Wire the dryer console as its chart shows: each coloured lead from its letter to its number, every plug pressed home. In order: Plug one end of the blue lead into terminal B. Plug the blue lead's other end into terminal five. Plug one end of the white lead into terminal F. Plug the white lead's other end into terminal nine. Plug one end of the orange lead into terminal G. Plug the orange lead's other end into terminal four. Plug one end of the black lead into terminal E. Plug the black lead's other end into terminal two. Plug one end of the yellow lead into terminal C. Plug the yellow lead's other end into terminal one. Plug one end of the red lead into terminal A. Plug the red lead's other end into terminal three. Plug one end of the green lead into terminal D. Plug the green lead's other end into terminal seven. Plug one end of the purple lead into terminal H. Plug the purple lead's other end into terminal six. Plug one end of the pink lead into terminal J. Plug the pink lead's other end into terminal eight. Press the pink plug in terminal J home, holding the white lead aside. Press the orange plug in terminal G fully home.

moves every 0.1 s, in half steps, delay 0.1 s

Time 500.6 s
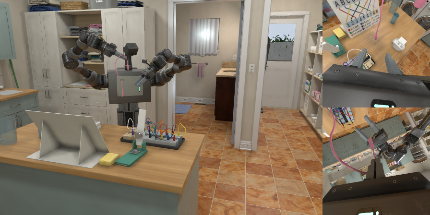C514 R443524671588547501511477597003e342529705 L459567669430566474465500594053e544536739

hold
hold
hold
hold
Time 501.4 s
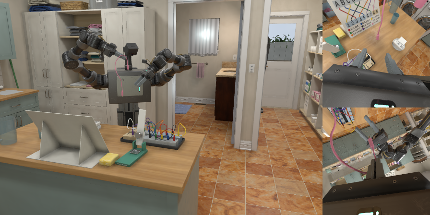C514 R443524671588547501511477597003e342529705 L459567669430566474465500594053e544536739

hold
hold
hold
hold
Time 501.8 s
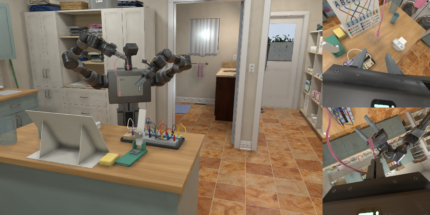C514 R443524671588547501511477597003e342529705 L459567669430566474465500594053e544536739

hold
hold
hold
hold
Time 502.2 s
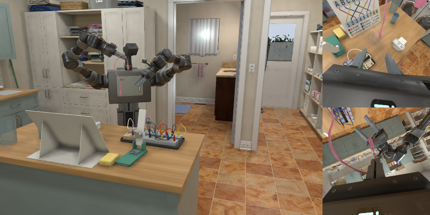C514 R443524671588547501511477597003e342529705 L459567669430566474465500594053e544536739

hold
L490504498504500498500
L477510493507500497500
L453520481513500494500
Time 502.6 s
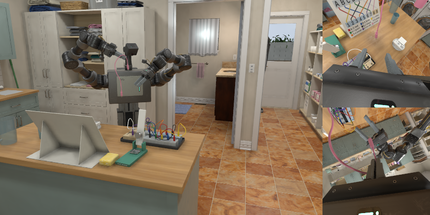C514 R443524671588547501511477597003e342529705 L458568668430567475465499594053e543536738

L432530473518502490500
L417536469519502489500
L417536469516500491500
L427534477510498493500
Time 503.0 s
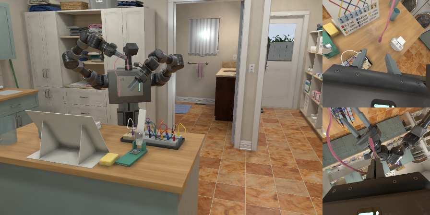C514 R443524671588547501511477597003e342529705 L446573663434573483466490594053e525534730

L444528487
L466518493502500499500
L483510496
L492504497
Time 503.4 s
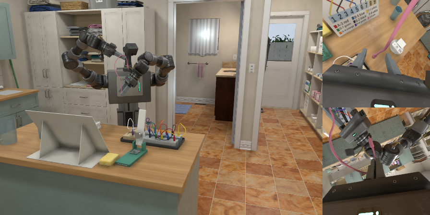C514 R443524671588547501511477597003e342529705 L433579660436576487465487593053e510536725

hold
hold
L501498502
hold
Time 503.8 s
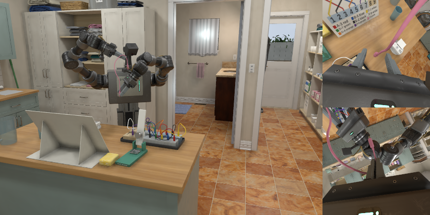C514 R443524671588547501511477597003e342529705 L432580659436576487465486593053e509537725

hold
hold
hold
hold
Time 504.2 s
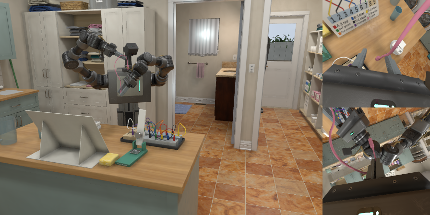C514 R443524671588547501511477597003e342529705 L432580659436576487465487593053e509537725

hold
hold
hold
hold
